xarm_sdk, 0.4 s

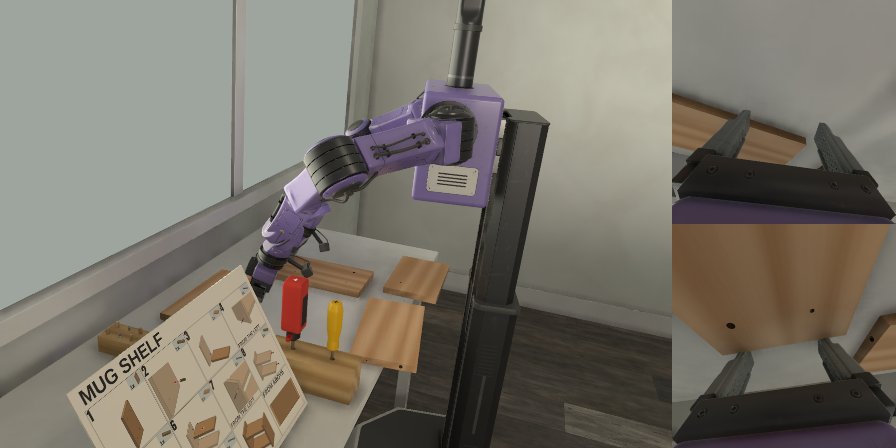R 484 -89 782, 44 -7 -90, 17 99 0, 90. L 467 251 814, 30 2 -95, -7 100 0, 90. Base. Camera 124 1380 1458, 13 -93 -34, -98 -17 7
right.set_servo_cartesian([484.1, -88.5, 782.0, 179.9, 26.3, 170.3])
right.set_gripper_position(811)
left.set_servo_cartesian([466.6, 250.8, 813.7, 179.9, 17.7, -176.2])
left.set_gripper_position(816)
base.move(0.0, 0.0, 0.0)

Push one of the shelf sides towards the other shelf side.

right.set_servo_cartesian([480.3, -88.2, 782.2, 180.0, 26.0, 170.3])
left.set_servo_cartesian([464.7, 248.9, 814.3, 180.2, 17.6, -175.1])
base.move(0.1, 0.0, 0.0)
